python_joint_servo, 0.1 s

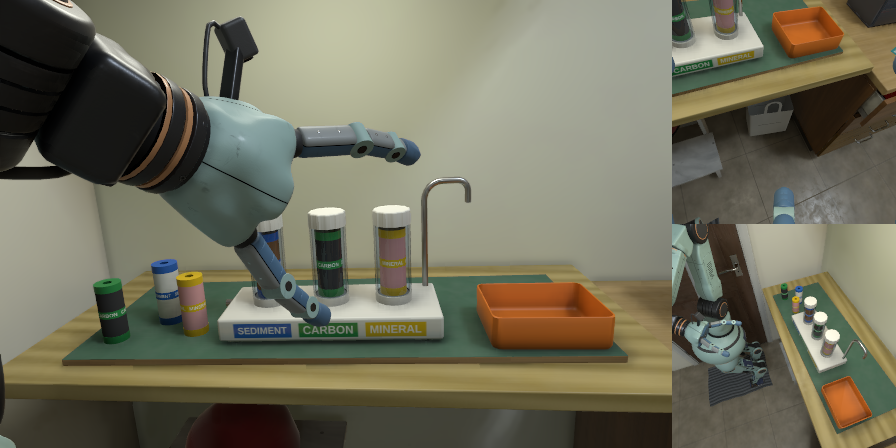R joints 128 -9 135 71 84 -11, 21 -345 305, 75 -49 -45, -65 -70 -31, 142, tips 0 -82 147, 71 41 147, -71 41 147. Torso joints 255. Base. Camera -355 -369 385, 97 4 -23, 2 -100 -6
arm.servo_j([2.230, -0.162, 2.361, 1.240, 1.464, -0.185])
arm.gripper.move(0.142)
arm.move_thumb(0.000, -0.082, 0.147)
arm.move_index(0.071, 0.041, 0.147)
arm.move_middle(-0.071, 0.041, 0.147)
torso.move(0.255)
base.move(0.000, 0.000, 0.000)

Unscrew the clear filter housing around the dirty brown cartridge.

arm.servo_j([2.247, -0.156, 2.359, 1.234, 1.477, -0.192])
base.move(0.027, -0.010, 0.000)
